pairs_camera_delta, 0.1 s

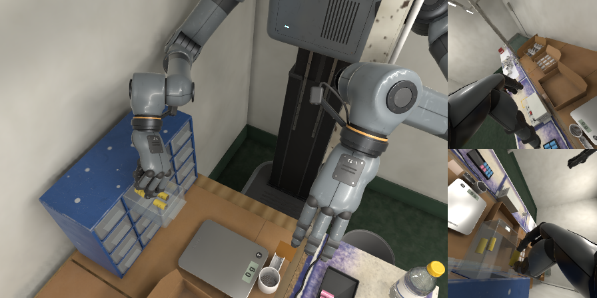R -182 90 778, -48 76 43, 58 65 -49, 10, tips 17 27 124, 25 63 125, 6 44 67, -13 41 60. L 153 108 569, 0 64 77, 49 -67 55, 96, tips 17 13 122, 29 -106 123, 6 -107 125, -18 -107 121. Camera 986, 0 -64 -77

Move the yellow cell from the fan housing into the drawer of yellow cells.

R: position x=+1 y=+14 z=+18 rotation rx=-0.2 ry=+0.0 rz=+0.0 grip=-10 thumb thumb_x=+1 thumb_y=+6 thumb_z=-1 index index_x=+0 index_y=-4 index_z=-1 middle middle_x=+0 middle_y=+0 middle_z=+0 ring ring_x=+0 ring_y=+0 ring_z=+1 | L: position x=+0 y=+0 z=+0
